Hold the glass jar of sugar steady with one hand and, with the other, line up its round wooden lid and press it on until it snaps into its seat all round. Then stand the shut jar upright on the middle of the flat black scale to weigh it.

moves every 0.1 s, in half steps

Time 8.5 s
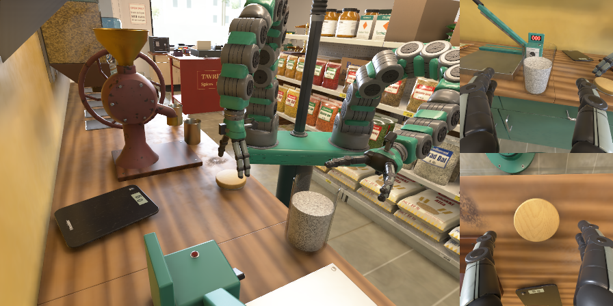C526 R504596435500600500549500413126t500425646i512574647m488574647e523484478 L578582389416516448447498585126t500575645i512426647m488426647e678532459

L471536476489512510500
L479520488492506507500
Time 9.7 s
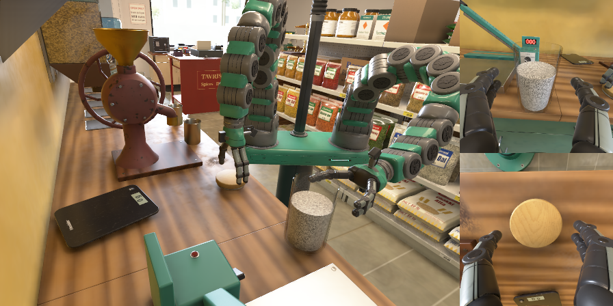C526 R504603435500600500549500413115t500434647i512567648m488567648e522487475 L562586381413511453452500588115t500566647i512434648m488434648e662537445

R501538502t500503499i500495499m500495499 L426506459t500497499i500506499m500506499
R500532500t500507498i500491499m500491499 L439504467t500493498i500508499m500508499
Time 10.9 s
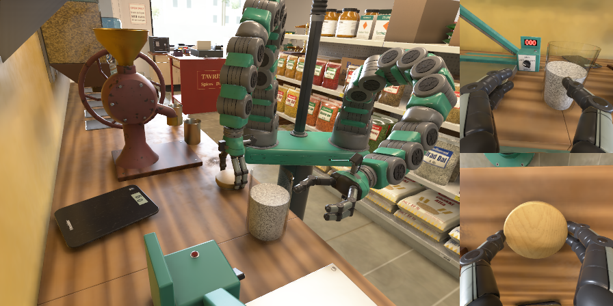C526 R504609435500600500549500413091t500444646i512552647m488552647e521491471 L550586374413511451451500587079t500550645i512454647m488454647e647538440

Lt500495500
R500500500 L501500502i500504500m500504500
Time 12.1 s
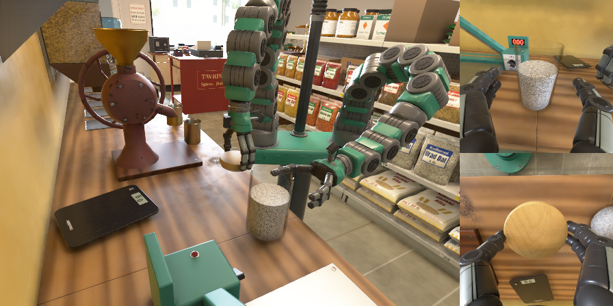C526 R507586426500600500549500413091t500444646i512552647m488552647e526481475 L540586388413511451451500587120t500569645i512433647m488433647e645538445

R514438466 L453502478
R514440466 L454502475
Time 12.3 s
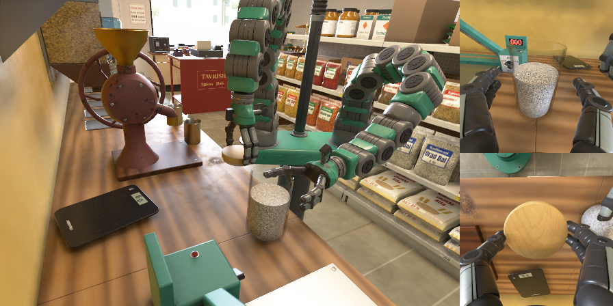C526 R509580423500600500549500413091t500444646i512552647m488552647e528479475 L535587386413511452452500588120t500569646i512433647m488433647e639537443

R514440466 L458498474
R512442467 L462498479t500497500i500502500m500502500
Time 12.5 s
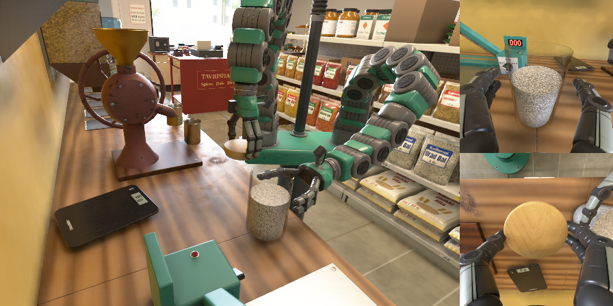C526 R510573419500600500549500413091t500444646i512552647m488552647e529478474 L531587383413511452452500588119t500569646i512433647m488433647e633537442

R513442468 L472498484t500492500i500508500m500508500
R513446470 L482498489t500489500i500511500m500511500
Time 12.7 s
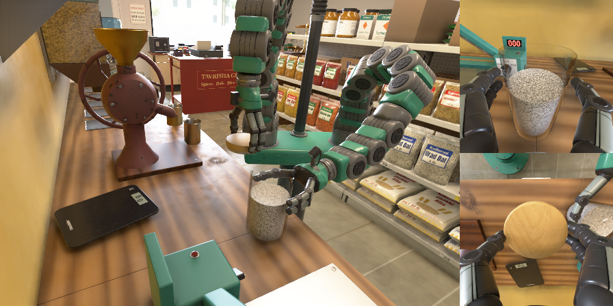C526 R511567416500600500549500413091t500444646i512552647m488552647e529476473 L528587382413511452452500588109t500564646i512438647m488438647e629537441

R512452473 L491498492t500490500i500511500m500511500
R509460476 Lt500493500i500511500m500511500
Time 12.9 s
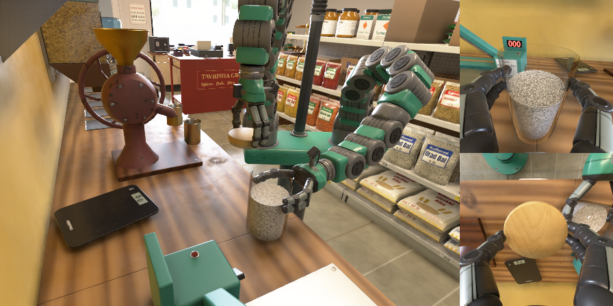C526 R513563414500600500549500413091t500444646i512552647m488552647e530475472 L527586381413511452451500587096t500558646i512444647m488444647e628537441

R507470483 Lt500495500i500511500m500511500
R504480488 Lt500500501i500503500m500503500
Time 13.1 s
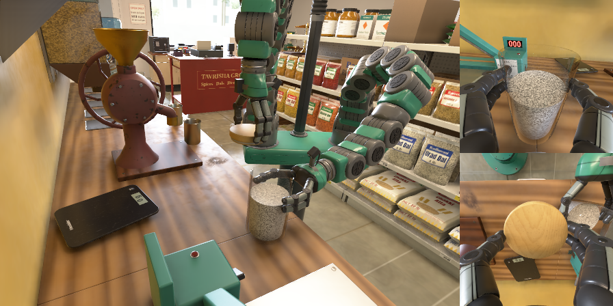C526 R513559412500600500549500413091t500444646i512552647m488552647e530474471 L528586381413511452451500587094t500558646i512447647m488447647e628537441

R501492496 Lt500485502i500512501m500512501
Lt500470500i500522500m500522500
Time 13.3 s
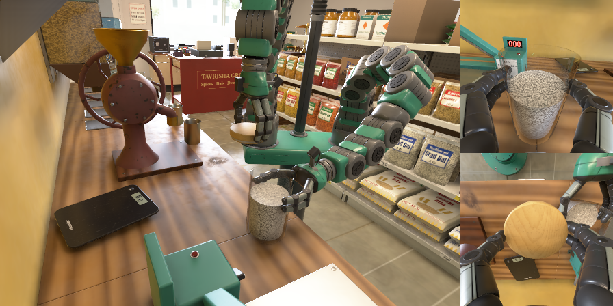C526 R513559411500600500549500413091t500444646i512552647m488552647e530474471 L528586381413511452451500587093t500557647i512447647m488447647e628537441

R500500500 Lt500466498i500526499m500526499
Lt500465497i500531497m500531497
Lt500463495
hold
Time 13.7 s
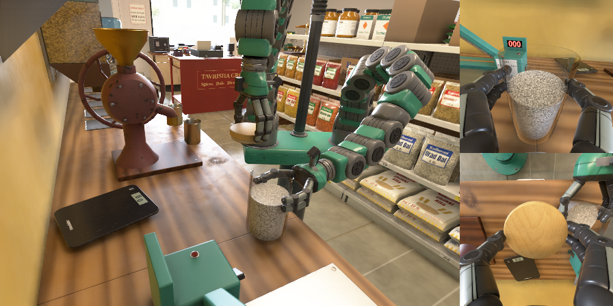C526 R513559411500600500549500413091t500444646i512552647m488552647e530474470 L528586381413511452451500587091t500556646i512448647m488448647e628537441

R501500497
R507500483
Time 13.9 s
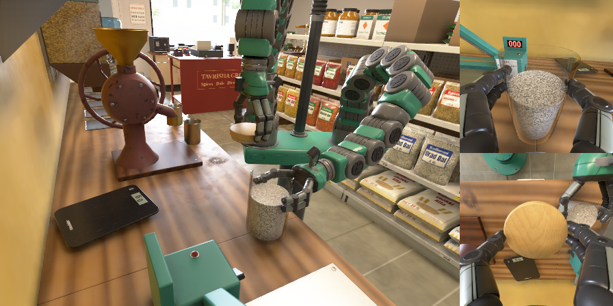C526 R513559411500600500549500413091t500444646i512552647m488552647e530474470 L527586381413511451451500587091t500556646i512448647m488448647e628537441

R513502464
R524504439
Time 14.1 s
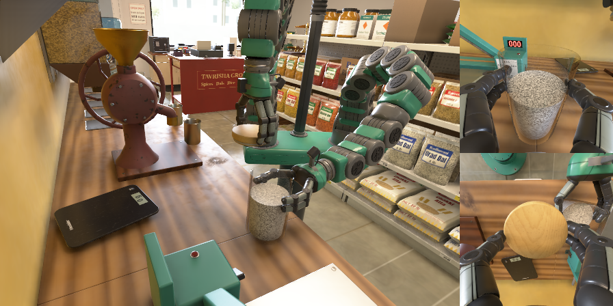C526 R515559407500600500549500413091t500444646i512552647m488552647e530475467 L527586381413511451451500587091t500556646i512448647m488448647e628537441

R532506418
R537508406
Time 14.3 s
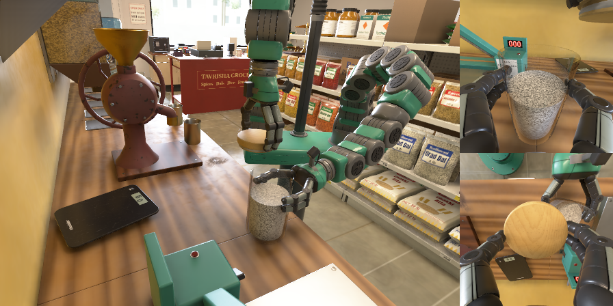C526 R519559397500600501549501413091t500444646i512552647m488552647e530478460 L527586381413511451451500587091t500556646i512448647m488448647e628537441

R538510403
R535512415
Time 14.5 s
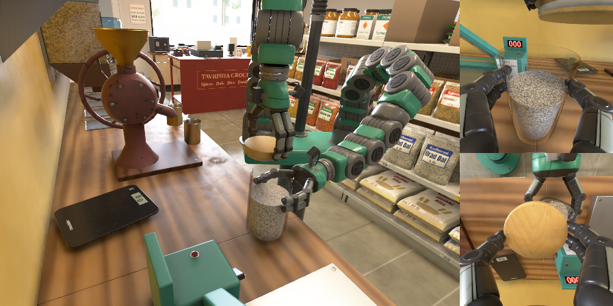C526 R523560388500600501549501413091t500444646i512552647m488552647e531483451 L527586381413511451451500587091t500556646i512448647m488448647e628537441

R528518432
R517524461
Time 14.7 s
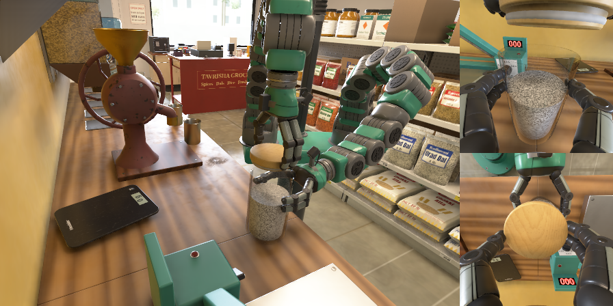C526 R525562382500600501549501413091t500444646i512552647m488552647e531487445 L527586381413511451451500587091t500556646i512448647m488448647e628537441

R506526481
R503520495
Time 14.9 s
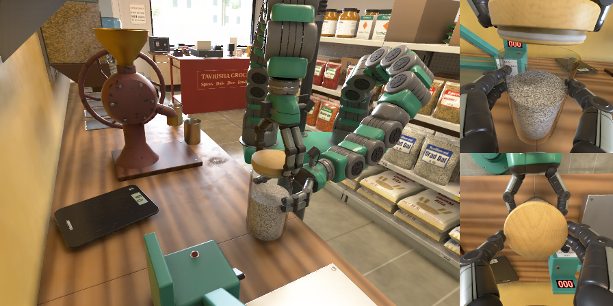C526 R526565381500600501549501413091t500444646i512552647m488552647e531489443 L527586381413511451451500587091t500556646i512448647m488448647e628537441

R502510499
hold
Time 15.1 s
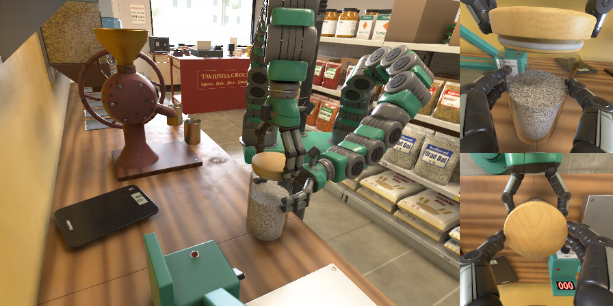C526 R526566381500600500549500413091t500444646i512552647m488552647e531489443 L527586381413511451451500587091t500556646i512448647m488448647e628537441

hold
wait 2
R499502498
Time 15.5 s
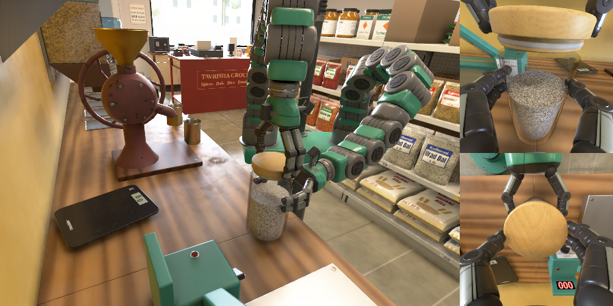C526 R526566381500600500549500413091t500444646i512552647m488552647e531489443 L527586381413511451451500587091t500556646i512448647m488448647e628537441

R499506498
R499510498
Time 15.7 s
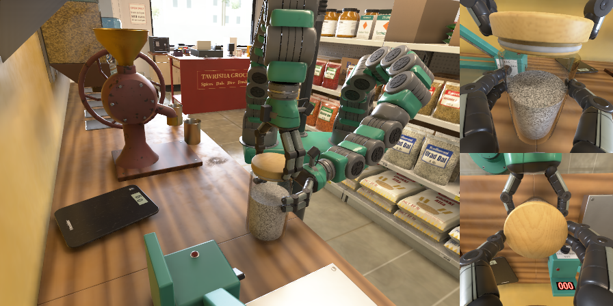C526 R526567380500600500549500413091t500444646i512552647m488552647e531489442 L527586381413511451451500587091t500556646i512448647m488448647e628537441

R500512500
R500512500
